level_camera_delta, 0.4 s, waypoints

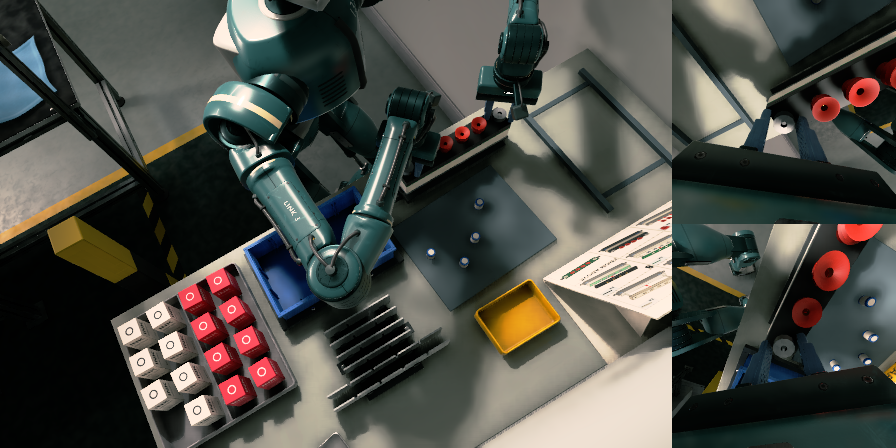R 29 916 482, -1 100 1, 93 1 -36, 36. L 224 915 591, 0 100 0, -98 0 21, 36. Base. Camera 1028, -12 92 37, 99 13 0

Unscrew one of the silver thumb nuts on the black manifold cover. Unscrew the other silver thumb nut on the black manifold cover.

R500500500499605500500 L500500500500605500500 B500500500
